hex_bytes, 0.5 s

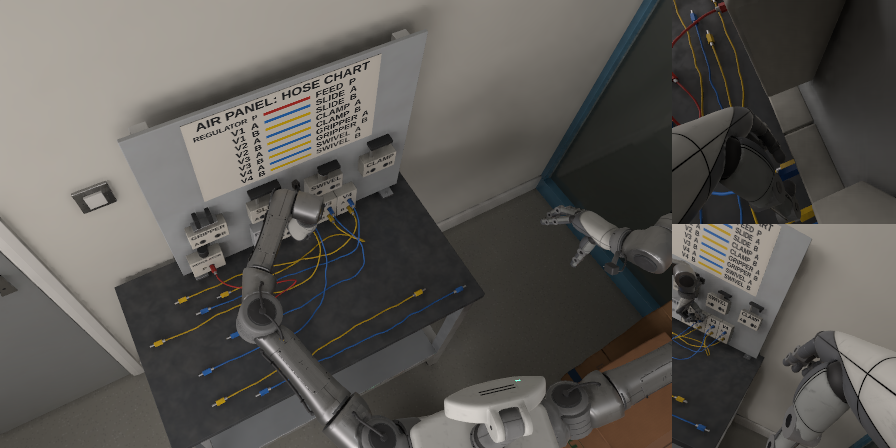R 578 1202 654, -27 96 12, -42 -23 88, 104, tips 9 -10 133, 25 112 135, 6 113 135, -11 113 131. L -38 1495 875, 41 72 55, 66 -65 36, 12, tips 16 -30 122, 18 -71 123, 7 -47 80, -11 -44 71. Base. Camera 1598, 2 87 50, 100 -2 0

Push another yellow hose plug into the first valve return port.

8058007FF80080080000080080080080080080080080080080080080062E8CC6747FF7729C2E20800800800800800800800800800800800800800800800
